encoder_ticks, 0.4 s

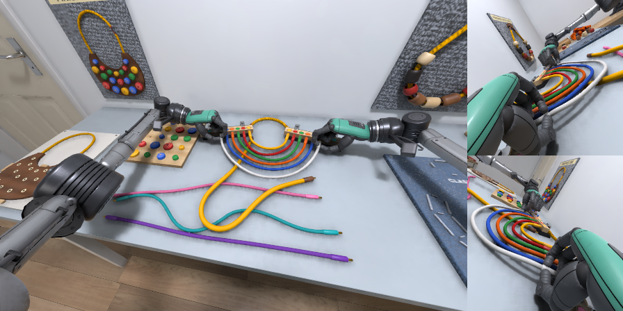R joints 78 41 -60 58 137 -67 -77, 653 -155 18, 3 57 -82, 27 78 56, 0, tips 17 38 105, 19 55 108, 6 45 63, -10 43 56, -22 41 51. L joints 80 24 -39 35 118 -89 -83, 657 149 25, -7 -59 -81, -11 81 -58, 0, tips 18 -36 109, 19 -54 108, 7 -45 63, -10 -43 56, -22 -42 51. Torso joints 125. Base. Head 10 27. Camera 215 16 380, 71 16 -69, 17 -98 -5
2937,2512,1368,2705,3611,1286,1171,0,17,38,105,19,55,108,6,45,63,-10,43,56,-22,41,51,2957,2326,1601,2448,3390,1030,1103,0,18,-36,109,19,-54,108,7,-45,63,-10,-43,56,-22,-42,51,125,0,0,2048,2164,2357

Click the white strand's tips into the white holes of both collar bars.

2947,2494,1373,2663,3605,1265,1140,0,21,61,89,24,33,90,6,44,63,-11,43,56,-21,41,51,2993,2300,1597,2367,3379,1006,1048,0,21,-65,86,24,-31,90,7,-45,63,-11,-42,57,-22,-42,51,125,0,0,2048,2165,2357
